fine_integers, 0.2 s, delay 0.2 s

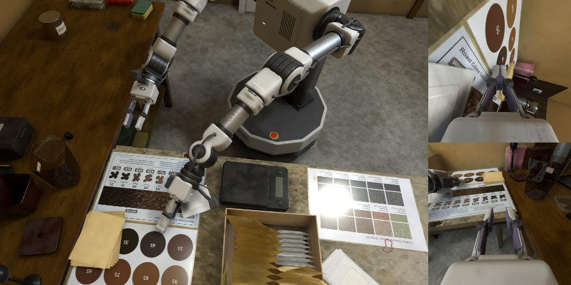R 827 71 63, 77 58 -25, 60 -80 0, 25. L 925 379 16, 86 30 -41, 39 13 91, 0. Camera 964 653 787, -34 -43 -84, -79 62 0
82705,7127,6289,-20999,-7064,-16337,2519,92452,37870,1565,12846,18087,11681,0

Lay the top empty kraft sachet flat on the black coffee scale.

82709,7146,6273,-21005,-7064,-16337,2519,89451,36825,1346,12902,18159,11625,0
